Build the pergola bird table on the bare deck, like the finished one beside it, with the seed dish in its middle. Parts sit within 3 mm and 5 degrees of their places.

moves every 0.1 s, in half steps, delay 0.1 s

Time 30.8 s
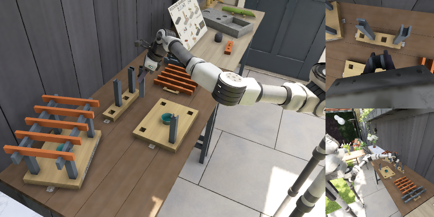C541 R482667491453588500498499600023e557620413

R565498474499460498500
R564498477500460500500
R566498476500462500500
R566496476500462497500
R566496476500460497500
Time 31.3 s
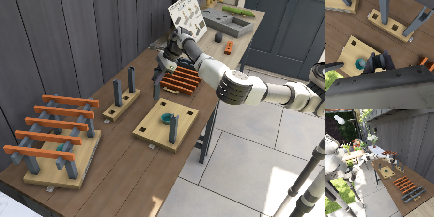C541 R500666484456588484464499593023e559615409

R566498476499460498500
R569498476500462500500
R569496476502462499500
R571498475500462497500e509472496
R572502477499460498500e512464499
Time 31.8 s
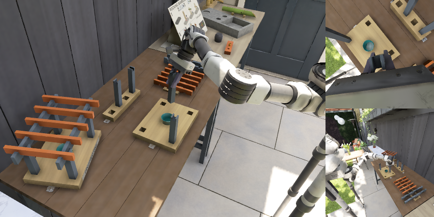C541 R517665478465589471434499575023e560611407

R573504476499460498500e509476496
R572508477500464497500
R560514480499468498500
R546520485500474500500
R530526491500482500500
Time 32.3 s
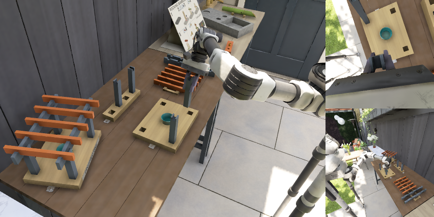C541 R535668472476589460414500551023e562609406

R517530496502490499500e500498503
R507524500e503486505
R500514500500498500500e505484507
R500508500e502492503
hold
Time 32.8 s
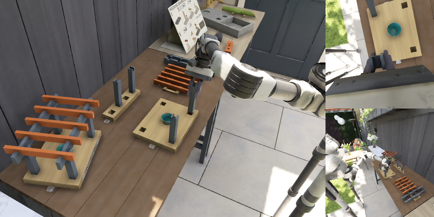C541 R538673471479589459410500544023e562607407

hold
hold
R497502500
R497508500
R497510500
R499510498
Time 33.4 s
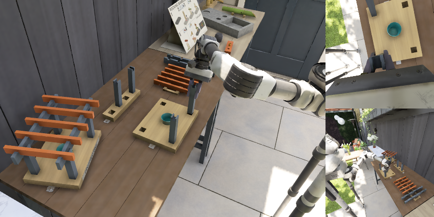C541 R538675471480589459410500544023e562608407

R499510498
R500512500
R500512500
R500512500
R500512500
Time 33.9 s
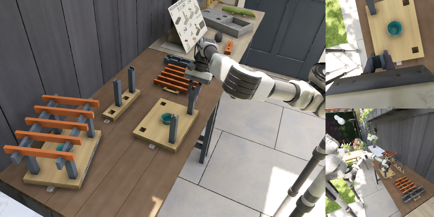C541 R538678471480589459410500544023e561609407

R500512500
R500512500
R500510500
R500510500
hold
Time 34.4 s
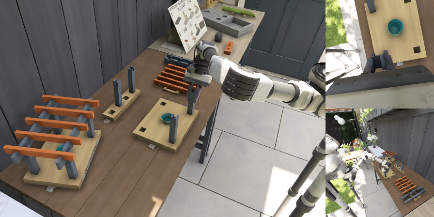C541 R538681471480589459410500544023e561610407

hold
R500502500500500500517
hold
R500500500
hold
hold
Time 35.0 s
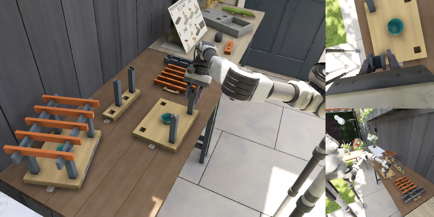C541 R538681471480589459410500544040e561610407

hold
hold
R501498502
R503482508
R506462513
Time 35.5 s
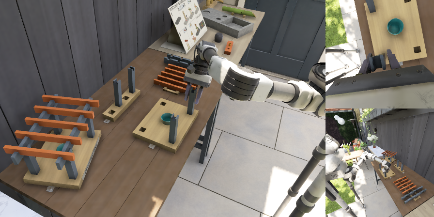C541 R538680471480589459410500544040e561610407

R509446516
R508442519
R505446514500506500500
R498448511500512500500
R486442508500522500500
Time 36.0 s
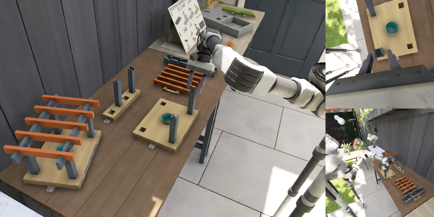C541 R539666475478589460412500548040e563603409

R472434509500530500504
R458442510500536500500
R448454509500540500500
R440470508498540501500
R437478507498538501500
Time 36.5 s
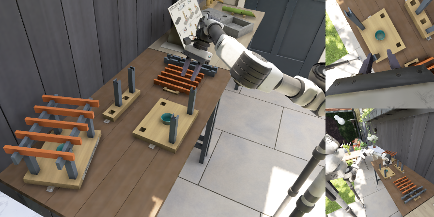C541 R528652478466589469432500574044e566598407

R430488508500538500500
R425494508500540500500
R421500506501540502500
R421502506501540502500
R421502506500540500500
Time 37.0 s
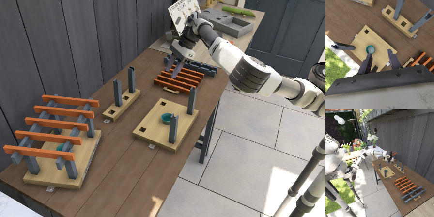C541 R508650479457589483462499593044e564602405

R421504506500540500500
R421504506501540502500
R420504507501540502500
R418502508500540503500
R418504508498538501500
